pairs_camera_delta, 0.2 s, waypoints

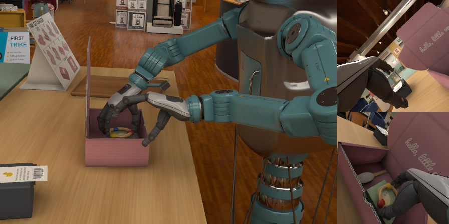R -143 53 1373, -6 96 28, -87 9 -48, 72, tips 15 1 124, 21 88 125, 4 88 126. L -85 36 1096, -74 65 15, 66 69 29, 85, tips 15 3 125, 21 -97 125, 4 -97 126. Base. Camera 1310, 6 -95 -31

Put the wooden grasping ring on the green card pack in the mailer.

R: position x=-2 y=-13 z=-4 rotation rx=+0.4 ry=-7.7 rz=-2.2 grip=+9 thumb thumb_x=+0 thumb_y=-5 thumb_z=+0 index index_x=+0 index_y=+7 index_z=+0 middle middle_x=+0 middle_y=+7 middle_z=+0 | L: position x=+0 y=+0 z=+0 grip=+1 thumb thumb_x=+0 thumb_y=+1 thumb_z=+0 index index_x=+0 index_y=+0 index_z=+0 middle middle_x=+0 middle_y=+0 middle_z=+0
